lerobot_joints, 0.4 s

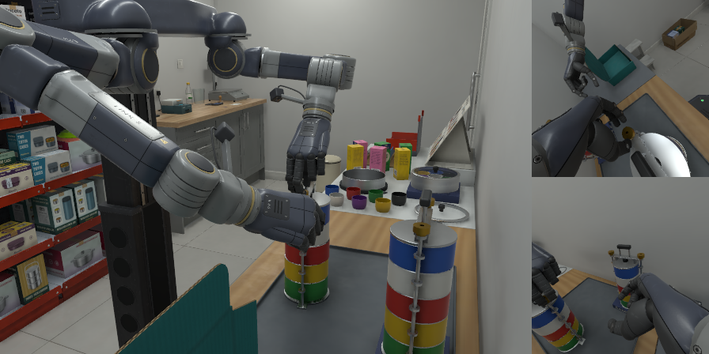R joints 79 95 -125 94 0 35 126, 446 -259 288, -8 71 -70, 98 20 9, 24, tips 15 19 125, 15 74 125, 6 43 74, -10 40 66, -21 39 59. L joints 17 82 -89 94 91 -63 -17, 391 -70 300, 0 13 -99, 4 99 13, 30, tips 15 -25 124, 24 -69 126, 6 -70 125, -10 -40 66, -21 -39 59. Torso joints 780. Base. Camera 660 -882 575, -38 88 -29, 92 39 -2
{"right_j1.pos": 79.4, "right_j2.pos": 95.1, "right_j3.pos": -125.3, "right_j4.pos": 93.7, "right_j5.pos": 0.0, "right_j6.pos": 34.9, "right_j7.pos": 125.5, "right_grip.pos": 25, "right_thumb_x.pos": 15.1, "right_thumb_y.pos": 19.4, "right_thumb_z.pos": 124.8, "right_index_x.pos": 15.1, "right_index_y.pos": 74.2, "right_index_z.pos": 125.5, "right_middle_x.pos": 6.5, "right_middle_y.pos": 43.1, "right_middle_z.pos": 74.1, "right_ring_x.pos": -9.8, "right_ring_y.pos": 40.2, "right_ring_z.pos": 65.8, "right_little_x.pos": -21.0, "right_little_y.pos": 39.0, "right_little_z.pos": 59.3, "left_j1.pos": 16.6, "left_j2.pos": 82.3, "left_j3.pos": -89.0, "left_j4.pos": 94.0, "left_j5.pos": 90.6, "left_j6.pos": -62.9, "left_j7.pos": -17.0, "left_grip.pos": 31, "left_thumb_x.pos": 15.4, "left_thumb_y.pos": -24.7, "left_thumb_z.pos": 124.2, "left_index_x.pos": 24.0, "left_index_y.pos": -69.5, "left_index_z.pos": 125.6, "left_middle_x.pos": 6.4, "left_middle_y.pos": -69.5, "left_middle_z.pos": 124.8, "left_ring_x.pos": -9.8, "left_ring_y.pos": -39.9, "left_ring_z.pos": 65.9, "left_little_x.pos": -21.1, "left_little_y.pos": -39.3, "left_little_z.pos": 59.4, "t1.pos": 779.9, "forward.pos": 0.0, "left.pos": 0.0, "turn_left.pos": 0.0}

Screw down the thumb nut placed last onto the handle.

{"right_j1.pos": 79.4, "right_j2.pos": 95.2, "right_j3.pos": -125.3, "right_j4.pos": 93.7, "right_j5.pos": 0.1, "right_j6.pos": 35.0, "right_j7.pos": 125.6, "right_grip.pos": 25, "right_thumb_x.pos": 15.0, "right_thumb_y.pos": 19.8, "right_thumb_z.pos": 124.4, "right_index_x.pos": 15.3, "right_index_y.pos": 73.6, "right_index_z.pos": 125.5, "right_middle_x.pos": 6.5, "right_middle_y.pos": 43.4, "right_middle_z.pos": 73.9, "right_ring_x.pos": -9.9, "right_ring_y.pos": 40.2, "right_ring_z.pos": 65.7, "right_little_x.pos": -20.9, "right_little_y.pos": 39.0, "right_little_z.pos": 58.7, "left_j1.pos": 15.5, "left_j2.pos": 84.3, "left_j3.pos": -92.1, "left_j4.pos": 105.0, "left_j5.pos": 64.0, "left_j6.pos": -66.5, "left_j7.pos": 43.0, "left_grip.pos": 31, "left_thumb_x.pos": 15.8, "left_thumb_y.pos": -24.9, "left_thumb_z.pos": 124.2, "left_index_x.pos": 23.9, "left_index_y.pos": -68.7, "left_index_z.pos": 125.6, "left_middle_x.pos": 6.4, "left_middle_y.pos": -69.6, "left_middle_z.pos": 124.7, "left_ring_x.pos": -9.8, "left_ring_y.pos": -39.9, "left_ring_z.pos": 65.8, "left_little_x.pos": -21.5, "left_little_y.pos": -39.3, "left_little_z.pos": 59.0, "t1.pos": 778.9, "forward.pos": 0.1, "left.pos": -0.1, "turn_left.pos": 0.0}
